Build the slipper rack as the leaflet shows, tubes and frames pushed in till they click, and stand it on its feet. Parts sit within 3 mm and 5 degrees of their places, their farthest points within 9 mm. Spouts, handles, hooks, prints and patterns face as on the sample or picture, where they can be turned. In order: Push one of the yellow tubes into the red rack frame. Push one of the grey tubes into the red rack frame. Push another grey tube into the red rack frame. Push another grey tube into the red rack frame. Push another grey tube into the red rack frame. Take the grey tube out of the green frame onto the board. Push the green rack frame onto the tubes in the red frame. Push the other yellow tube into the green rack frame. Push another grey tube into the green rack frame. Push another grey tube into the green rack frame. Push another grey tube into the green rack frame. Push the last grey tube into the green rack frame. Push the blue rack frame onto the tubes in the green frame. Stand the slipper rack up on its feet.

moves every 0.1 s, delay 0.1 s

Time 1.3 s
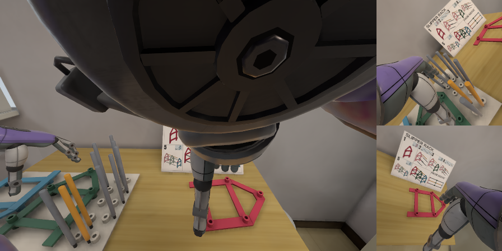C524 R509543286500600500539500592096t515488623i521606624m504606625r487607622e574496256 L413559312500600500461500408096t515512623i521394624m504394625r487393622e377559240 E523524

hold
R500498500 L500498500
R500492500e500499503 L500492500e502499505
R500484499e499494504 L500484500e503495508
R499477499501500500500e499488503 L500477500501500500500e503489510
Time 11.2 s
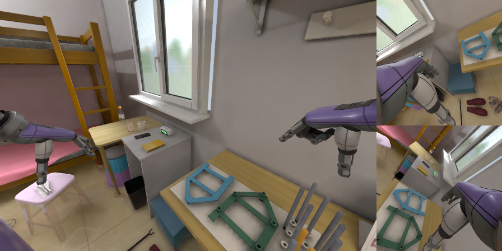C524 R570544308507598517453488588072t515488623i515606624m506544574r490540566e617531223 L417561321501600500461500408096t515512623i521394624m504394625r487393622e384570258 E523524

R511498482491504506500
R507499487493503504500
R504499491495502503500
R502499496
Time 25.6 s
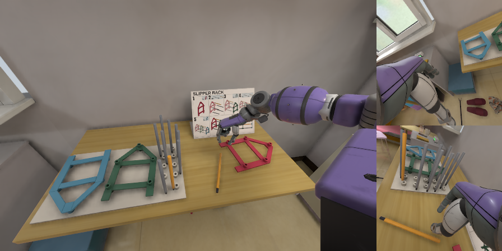C538 R541609357494598480404500529016t515526624i515569626m507544575r490540566e601536301 L373555209500600501556500417096t515512623i521394624m504394625r487393622e409563147 E466538

R501550506496496501500
R500543503
R500537501e485515510
R501525500
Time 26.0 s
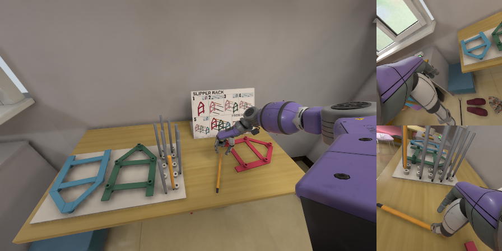C538 R541629359493596475403500525016t515526624i515569626m507544575r490540566e592546308 L373555209500600501556500417096t515512623i521394624m504394625r487393622e409563147 E466538

R500515501
R500508500
R500502500500500500500
hold
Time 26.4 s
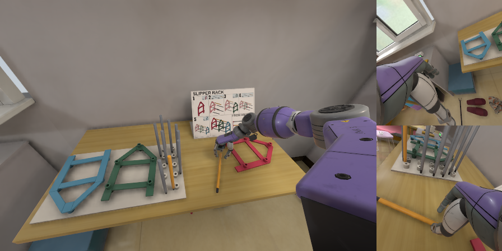C538 R541635359494597475403500525016t515526624i515569626m507544575r490540566e588549310 L373555209500600501556500417096t515512623i521394624m504394625r487393622e409563147 E466538

hold
R499504500
R499508501
R499513500
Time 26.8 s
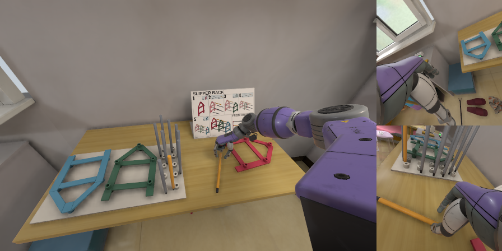C538 R541635359493597475403500525016t515526624i515569626m507544575r490540566e588549310 L373555209500600501556500417096t515512623i521394624m504394625r487393622e409563147 E466538

R500516500
R500516500
R500513500
R500509500
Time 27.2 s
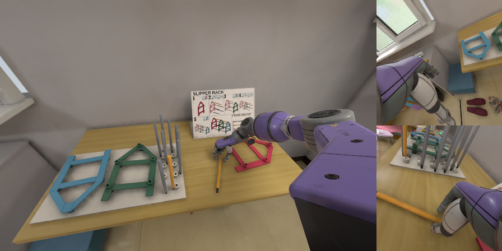C538 R541641359493597475403500525016t515526624i515569626m507544575r490540566e585553311 L373555209500600501556500417096t515512623i521394624m504394625r487393622e409563147 E466538

R500506500
Rt500501500
hold
R500503500500499500500i500499500
hold
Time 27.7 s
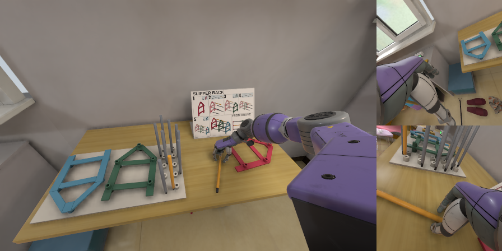C538 R541643359493597475403500525016t515526624i515569626m507544575r490540566e584555312 L373555209500600501556501417096t515512623i521394624m504394625r487393622e409563147 E466538

hold
R500502500t499502500i499497499
R500500500t499504500i500495500
R500496500
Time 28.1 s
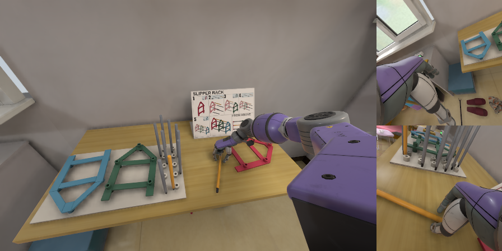C538 R541643359494597475403500524014t516526624i515567625m507544574r490540566e584555312 L373555209500600501556500417096t515512623i521394624m504394625r487393622e409563147 E466538

R499492500t499504500i500496500
R500485500t500504500i500494500
R500480500t500504500i500494500
R500475500t500504500i501494500
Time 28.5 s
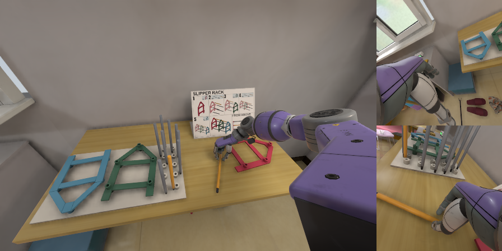C538 R541638359494597475403500524006t515531624i515561626m507544574r490540566e586552311 L373555209500600501556500417096t515512623i521394624m504394625r487393622e409563147 E466538

R500473500t500504500i501493500
R500472500t500504500i501494500
R500474500t500504500i501494499
R500480500t500504500
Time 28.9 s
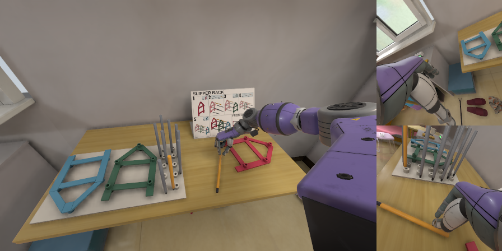C538 R541626359494597475403500524000t515536624i517553626m507544574r490540566e591545309 L373555209500600501556500417096t515512623i521394624m504394625r487393622e409563147 E466538

R500488500t500504500
R500494500t500505500
hold
Rt500505498i500495498m500500499
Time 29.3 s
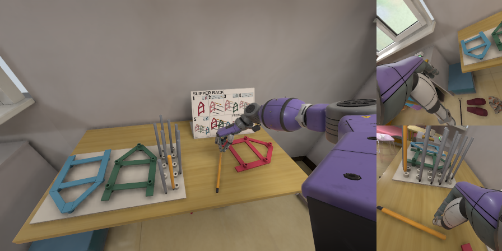C538 R541623359494597475403500524000t515539625i517552625m507544574r490540566e593544308 L373555209500600501556500417096t515512623i521394624m504394625r487393622e409563147 E466538

Ri501494498m500500497r500500498
R500501500r500500497
R500505500t500500499i501500500r500500498
R500510500t500492500i499509501m500500501r500500501
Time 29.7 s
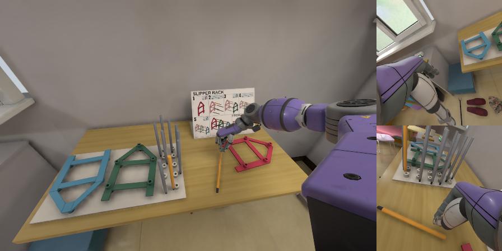C538 R541623359493597475403500524000t515539624i517551625m507544572r490540563e592544308 L373555209500600501556500417096t515512623i521394624m504394625r487393622e409563147 E466538

R500514500t500488500i497518501m500500503r500500503
R500516500t500488501i498514500
R500517500
R500517501t500497500
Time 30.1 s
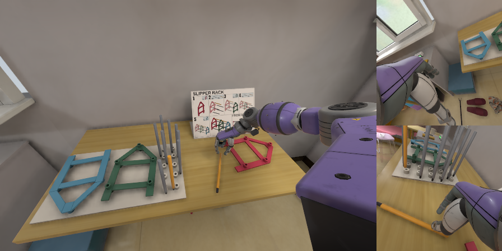C538 R541630359493597475403500524013t515527625i515566626m507544575r490540566e590547309 L373555209500600501556500417096t515512623i521394624m504394625r487393622e409563147 E466538

R500518501
R501518500500501499500
R500517500
R500516500
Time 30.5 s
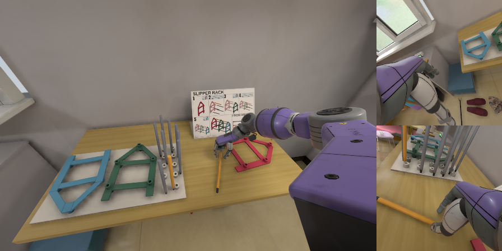C538 R541636359494597475403500525014t515527624i515567625m507544575r490540566e588551310 L373555209500600501556500417096t515512623i521394624m504394625r487393622e409563147 E466538

R500514500
R500510500
R500507500
R500506500
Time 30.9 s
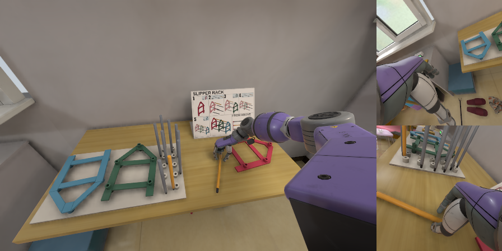C538 R541642359494597475403500525014t515526624i515567625m507544575r490540566e585555311 L373555209500600501556500417096t515512623i521394624m504394625r487393622e409563147 E466538

hold
R500501500
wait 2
Rt500505500i500495500
hold
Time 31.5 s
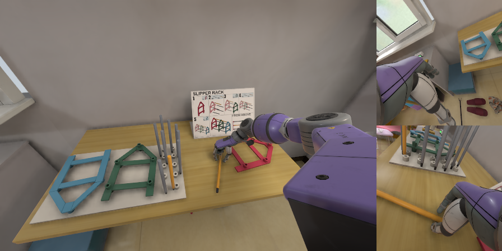C538 R541642359494597475403500525014t515527624i515567625m507544575r490540566e585555311 L373555209500600501556500417096t515512623i521394624m504394625r487393622e409563147 E466538

Rt500505500i500495500
Rt500504500i500494500
Rt500504500i501495500
Rt500504500i501494500
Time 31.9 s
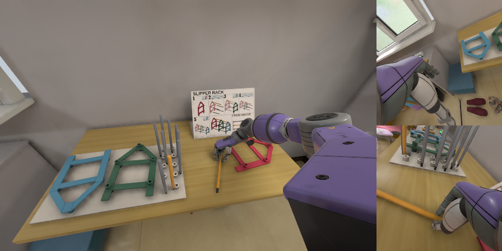C538 R541642359494597475403500525004t515533624i516560626m507544575r490540566e585555311 L373555209500600501556500417096t515512623i521394624m504394625r487393622e409563147 E466538

Rt500501500
Rt501504499i501495498m500500499r500500499
Rt501508497i501491496m500500497r500500497
Rt501512496i502489496
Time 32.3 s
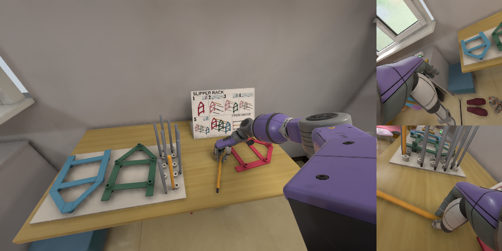C538 R541642359494597475403500525002t515533625i516557626m507544574r490540566e585555311 L373555209500600501556500417096t515512623i521394624m504394625r487393622e409563147 E466538

R500498500m500500497r500500497
R500495500m500500497r500500497
R500489500m500500497
R500483500m500500497r500500497
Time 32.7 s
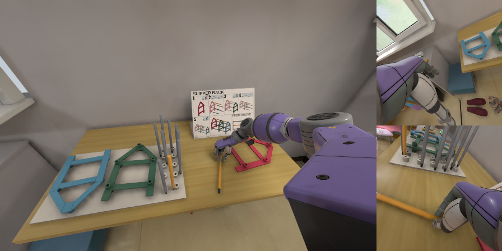C538 R541642359494597475403500525001t515535624i517556626m507544571r490540562e585554311 L373555209500600501556500417096t515512623i521394624m504394625r487393622e409563147 E466538

R500477500
R500474500i500494497m500500497r500501497
R500473500m500500497r500501497
R500478500t499499502i499501502m500499507r500499507
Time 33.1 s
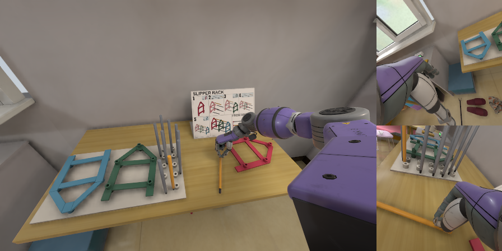C538 R541633359494597475403501525000t515540623i517551624m507544567r490541559e589549309 L373555209500600501556500417096t515512623i521394624m504394625r487393622e409563147 E466538

R500488500
Rt500501501i500499501
Rt500504500
R500501499i500499500
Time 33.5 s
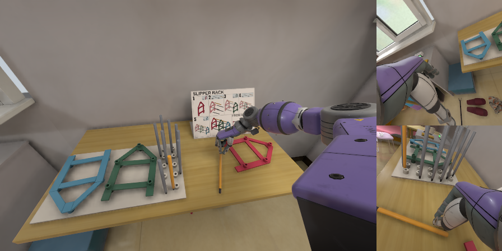C538 R541627359494597475403501525000t515538624i516552626m507543574r490540565e591547308 L373555209500600501556500417096t515512623i521394624m504394625r487393622e409563147 E466538

R499505495502500500500t500499500i499504500
R499509491504499499500t500492500i498513501
R498512487506498499500t500489500i499509499
R497514485507498498500t501490500i499512500
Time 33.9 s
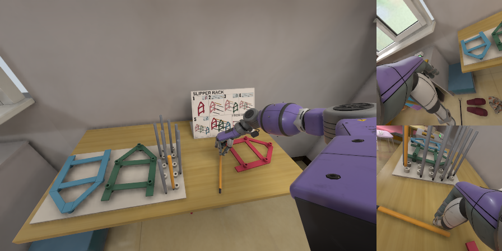C538 R541629358495597478403500525000t515538625i516554626m507543574r490540566e593546307 L373555209500600501556500417096t515512623i521394624m504394625r487393622e409563147 E466538

R498516484509498498500i499508499
R497516484509498498500t500498500i499506500
R498516486509498498500
R498517489508498499500i500500499
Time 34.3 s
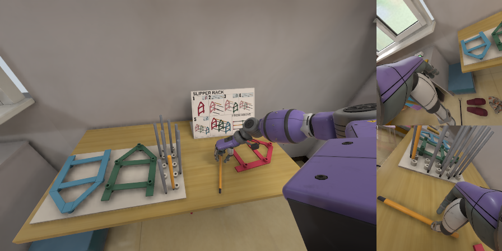C538 R540636351498600490402500521011t515528625i515566626m507543574r490540566e597545304 L373555209500600501556500417096t515512623i521394624m504394625r487393622e409563147 E466538

R500515494507498499500
R500512498504499499500
R500509499502499499500
R500506500501500500500
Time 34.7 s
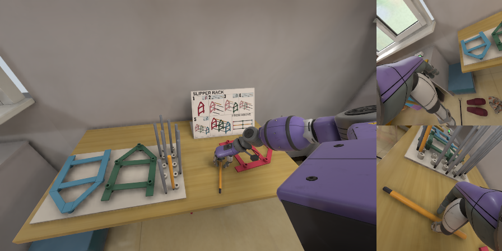C538 R540642349500600499402500519011t515528625i515565625m507543574r490540566e597546303 L373555209500600501556500417096t515512623i521394624m504394625r487393622e409563147 E466538

R500503500501500500500
hold
hold
Rt500502499
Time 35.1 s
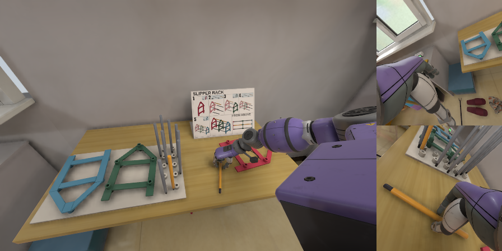C538 R540643349500600500402500519011t515528625i515565625m507543574r490540566e597546303 L373555209500600501556500417096t515512623i521394624m504394625r487393622e409563147 E466538

Rt500506500i500496501
Ri500496500
Ri501495500
Rt500505500i501493500
Rt500505500
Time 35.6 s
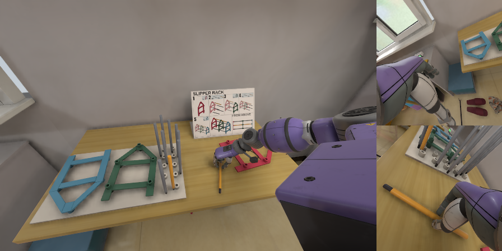C538 R540643349500600500402500519004t515533625i515562626m507543574r490540566e597546303 L373555209500600501556500417096t515512623i521394624m504394625r487393622e409563147 E466538

Rt500506500i501493500
Rt500503499i501494498
Rt501507497i502490496m500500498r500501499
Rt501511496i502486495m500500497r500500497
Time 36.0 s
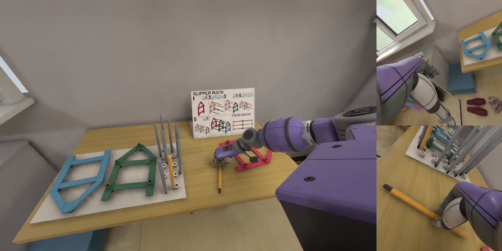C538 R539642349500600500402500519001t515536625i516560627m507543574r490540566e597546303 L373555209500600501556500417096t515512623i521394624m504394625r487393622e409563147 E466538

Rt501513495m500500497
Rm500500497r500500497
R501502500m500500497r500500497
Rt501512496m500500497
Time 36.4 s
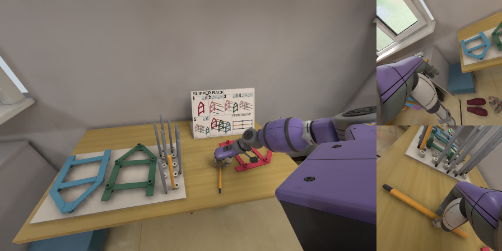C538 R540643349500600500402500519000t515536624i516559626m507543570r490540562e597546304 L373555209500600501556500417096t515512623i521394624m504394625r487393622e409563147 E466538

Rm500500497r500500497
hold
R500499500t501511497m500500497r500501497
R500495500
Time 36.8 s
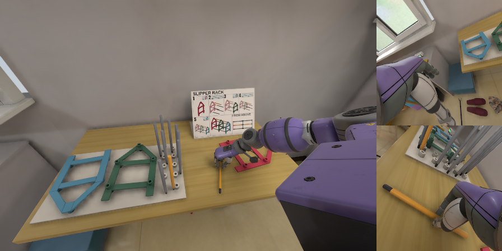C538 R540643349500600500402500519000t515536624i516559626m507544567r490540559e597546303 L373555209500600501556500417096t515512623i521394624m504394625r487393622e409563147 E466538

R500491500i502488496m500500497r500501498
R500489500
R500485500i502489496m500501498r500501499
R500480501r500501499
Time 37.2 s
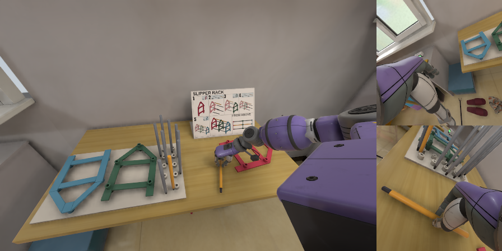C538 R540639349500600500402500519000t515536625i516558626m507544564r490541557e598544303 L373555209500600501556500417096t515512623i521394624m504394625r487393622e409563147 E466538

R500475500r500502499
R500473500
R500477500
R500482500
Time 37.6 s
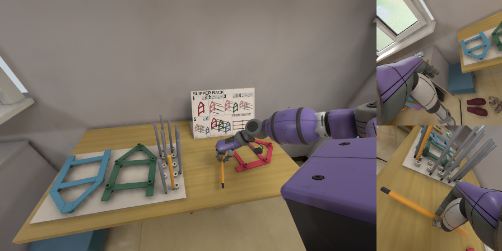C538 R540628349500600500402500519001t515536625i516558626m507545563r490543556e601538300 L373555209500600501556500417096t515512623i521394624m504394625r487393622e409563147 E466538

R500490500
R500496500
hold
hold
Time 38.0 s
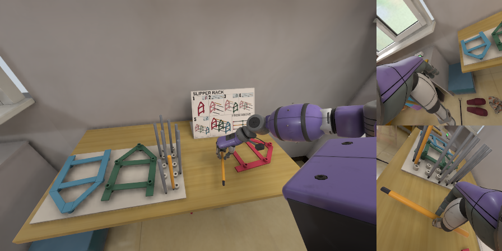C538 R539625349500600500402500519001t515536625i516558626m507545563r490543556e602537299 L373555209500600501556500417096t515512623i521394624m504394625r487393622e409563147 E466538

R500495500
R500488500
R501477501
R502469501
R508463503505503496500
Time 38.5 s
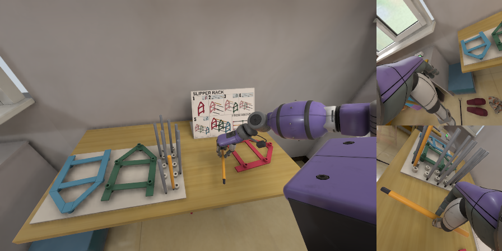C538 R540618349500600500402500519001t515536625i516558626m507545563r490543556e604534297 L373555209500600501556500417096t515512623i521394624m504394625r487393622e409563147 E466538

R514462505509507492500
R520467509512509490500e513481479
R523476510512509490500e510486482
R524485511513509489500
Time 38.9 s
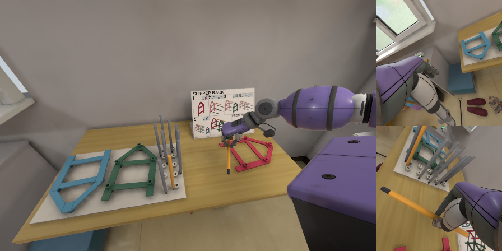C538 R547604353512598513405508529001t515536625i516558626m507545563r490543556e609526289 L373555209500600501556500417096t515512623i521394624m504394625r487393622e409563147 E466538

R524489511513509489500t502511497i501490497
R523493510513509489500
R523493510513509489500t503512496
R521494510513509489500
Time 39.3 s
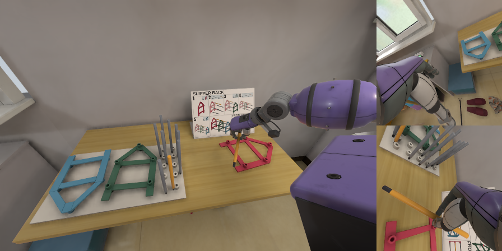C538 R557600357530591528411515543001t515536625i516559626m507545563r490543556e611522285 L373555209500600501556500417096t515512623i521394624m504394625r487393622e409563147 E466538

R522494510513510488500
R521494510513509488500
R520494510513509489500t500510497i502488496
R520494510513509489500
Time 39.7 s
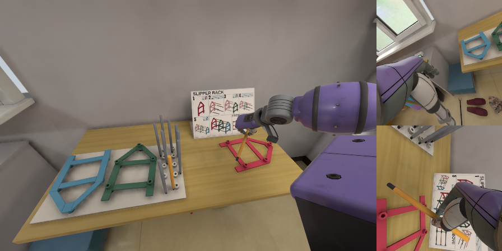C538 R567596362548579539421520558000t517537624i516559626m507545563r490543556e612522283 L373555209500600501556500417096t515512623i521394624m504394625r487393622e409563147 E466538

R520495510513509489500
R520495510513509489500
R519495510514509489500
R520494510514509488500
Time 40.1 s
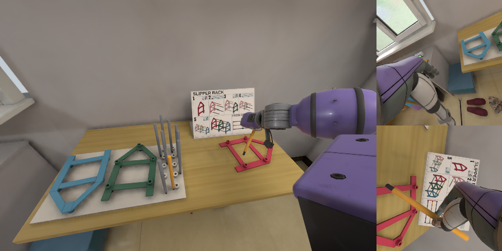C538 R576594366564563544433519571000t516536625i516559626m507545563r490543556e611524285 L373555209500600501556500417096t515512623i521394624m504394625r487393622e409563147 E466538

R521494511513510488500
R522495511513510488500
R523495512513509488500
R524495512513509488500
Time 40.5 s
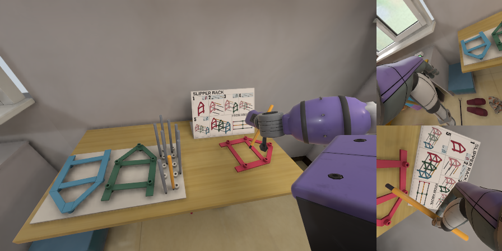C538 R584591370578545545444515582000t516536625i516559626m507545563r490543556e610526288 L373555209500600501556500417096t515512623i521394624m504394625r487393622e409563147 E466538

R525494513513509489500
R526494514513510489500
R529493515513510489500
R533492517513509489500
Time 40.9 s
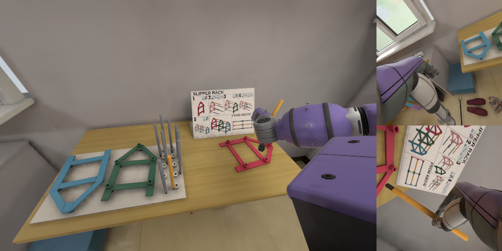C538 R595588376589523540458506590000t516536625i516559626m507545563r490543556e607530292 L373555209500600501556500417096t515512623i521394624m504394625r487393622e409563147 E466538

R537491519512508489500
R538493519508506492500
R534497516
R524503511501500499500
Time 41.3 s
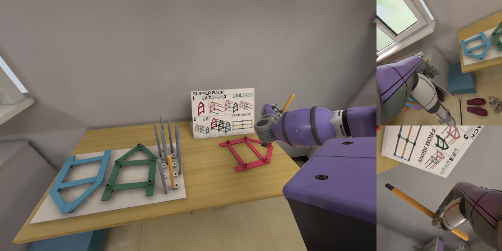C538 R610584383595504531469496595000t516536625i516558626m507545563r490543556e605534296 L373555209500600501556500417096t515512623i521394624m504394625r487393622e409563147 E466538

R512508505t499511496i502489496
R503508502
hold
hold
